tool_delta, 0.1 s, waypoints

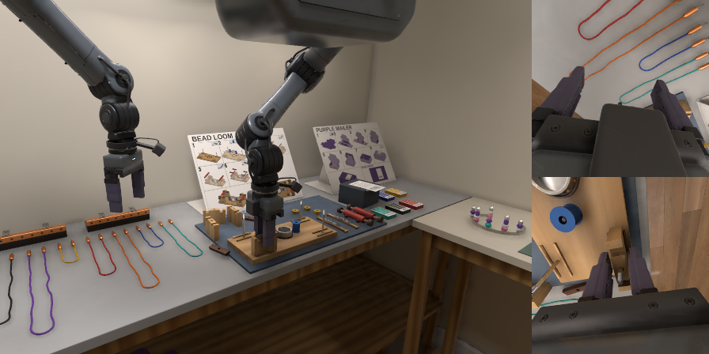R 3 394 784, 0 100 0, 57 -1 -82, 25. L -342 298 797, 0 100 0, 16 0 99, 94. Base. Camera 457, 1 28 96, 100 -2 0

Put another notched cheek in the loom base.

R500499465500500500500 L500500500501500500500 B500500500
